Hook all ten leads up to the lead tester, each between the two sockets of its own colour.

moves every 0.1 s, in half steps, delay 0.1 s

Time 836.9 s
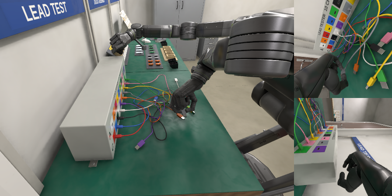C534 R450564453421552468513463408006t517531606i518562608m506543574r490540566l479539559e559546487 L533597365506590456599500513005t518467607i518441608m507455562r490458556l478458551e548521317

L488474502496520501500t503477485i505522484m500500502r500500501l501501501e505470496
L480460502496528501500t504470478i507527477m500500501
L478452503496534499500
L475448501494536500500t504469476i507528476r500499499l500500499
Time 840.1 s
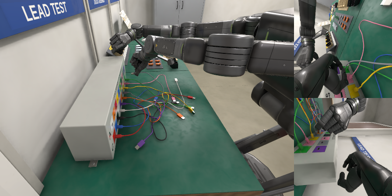C534 R450564453421552468513463408006t517531606i518562608m506543574r490540566l479539559e559546487 L481585430445583498504500400003t520466607i518440608m507455563r490457556l478458551e548531341

hold
hold
hold
hold
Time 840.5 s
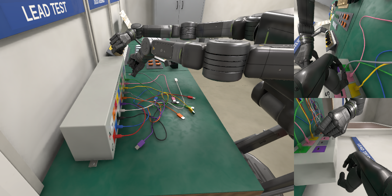C534 R450564453421552468513463408006t517531606i518562608m506543574r490540566l479539559e559546487 L478586430444583498504500400003t520466607i518440608m507455563r490457556l478458551e548535343

hold
hold
hold
L504496499
Lt501471475i507530475
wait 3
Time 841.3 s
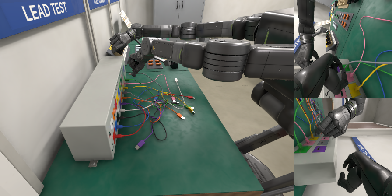C534 R450564453421552468513463408006t517531606i518562608m506543574r490540566l479539559e559546487 L478586430444583498504500400003t519465607i518439608m507455563r490457556l478458551e548535343

Lt503472477
hold
hold
hold
L495496497504502501500
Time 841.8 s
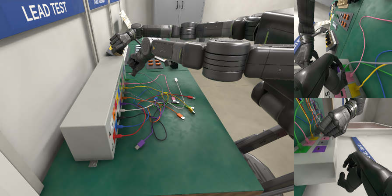C534 R450564453421552468513463408006t517531606i518562608m506543574r490540566l479539559e559546487 L478586430444583498504500400003t517465606i518438608m507455563r490457556l478458551e548535343

L487494498511504501500
L480494496513506500500
L480494498515506500500
L485496498513504500500
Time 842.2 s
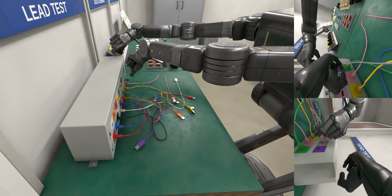C534 R450564453421552468513463408006t517531606i518562608m506543574r490540566l479539559e559546487 L476585430444583503502506400003t517465606i518438608m507455563r490457556l478458551e548537342

L489496497509502502500
L491496497504502501500
L495496497
L495498497
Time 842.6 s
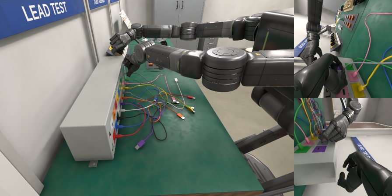C534 R450564453421552468513463408006t517531606i518562608m506543574r490540566l479539559e559546487 L472585430444582510500512401003t517465606i518438608m507455563r490457556l478458551e548541343

hold
L499496498
hold
hold
